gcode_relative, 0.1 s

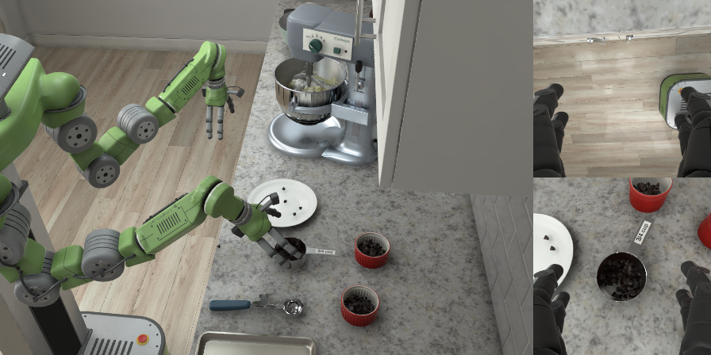R 680 -7 89, 57 27 -78, 44 -90 0, 126, tips 19 -74 146, 18 74 146, -18 74 146, -18 -74 146. L 417 550 32, 3 1 -100, -9 -100 -2, 126, tips 18 74 147, 18 -74 147, -18 -74 147, -18 74 147. Camera 793 -962 1136, -11 74 -66, 99 12 -3

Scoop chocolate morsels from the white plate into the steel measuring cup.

T1 G91 G1 X0.2 Y1.9 Z3.1 A0.0 B0.0 C0.0 S117.2
T1 M100 (thumb) 0.0 6.4 0.0
T1 M100 (index) 0.0 -5.5 0.0
T1 M100 (middle) 0.0 -5.5 0.0
T1 M100 (ring) 0.0 5.5 0.0
